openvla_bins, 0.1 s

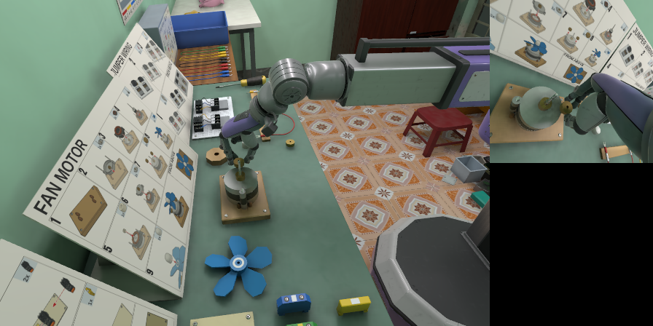R -14 -9 707, 7 75 65, -95 -15 28, 17, tips 9 30 121, 24 65 123, 6 60 121, -8 28 65, -17 31 56. Base. Camera 538, -7 -76 -65

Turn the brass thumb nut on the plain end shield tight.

128 128 128 128 128 128 70 129 124 128 128 131 128 128 132 128 128 128 130 128 128 129 128 128 128
